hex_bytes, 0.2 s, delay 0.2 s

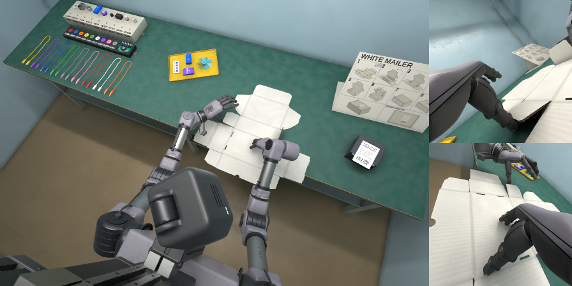R 112 1085 375, -16 97 -16, -50 6 86, 96, tips 15 -12 123, 26 104 125, 5 105 125, -16 105 122, -40 102 103. L -27 1051 614, 68 65 34, -58 76 -28, 96, tips 15 12 123, 26 -105 124, 5 -107 125, -16 -107 122, -40 -102 103. Base. Camera 1109, -9 92 38, 99 10 0

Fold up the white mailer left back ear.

80080080080080080000080080080080080080080080080080080080080080080085578F7FE79887E87C000800800800800800800800800800800800800800800800800800800
